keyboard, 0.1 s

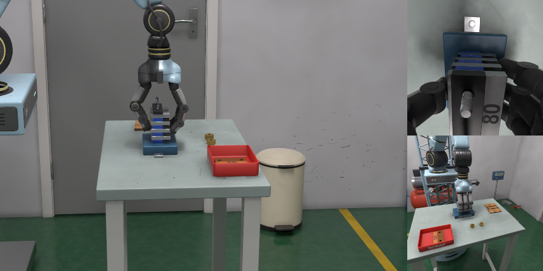R -111 463 1759, 1 100 0, 100 -1 9, 47, tips 0 -37 176, 30 34 178, 0 34 178, -30 34 178. Camera 533, 0 27 96, 100 -1 0

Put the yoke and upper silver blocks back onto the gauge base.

> z2 thumb 0 -2 0 index 0 3 0 middle 0 3 0 ring 0 3 0
